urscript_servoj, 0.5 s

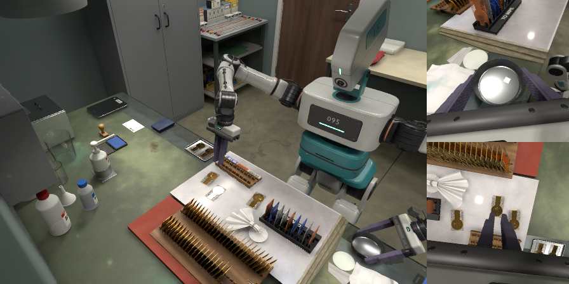R joints 133 53 -122 104 106 -81 44, 486 -291 179, 19 -2 -98, 0 -100 2, 15. L joints 108 111 -134 127 114 -38 -63, 342 281 3, 42 -64 -64, -84 -55 0, 104. Torso joints 251. Base. Camera 1140 313 942, -57 -55 -60, -68 73 -3
servoj([2.3128, 0.9262, -2.1332, 1.8100, 1.8466, -1.4062, 0.7651]) # right
rq_move(225) # right
servoj([1.8934, 1.9391, -2.3438, 2.2157, 1.9833, -0.6582, -1.1045]) # left
rq_move(47) # left
set_torso([0.251])
set_base([0.000, 0.000, 0.0000])

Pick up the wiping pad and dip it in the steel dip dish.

rq_move(0) # left
set_base([0.000, 0.000, -0.0001])
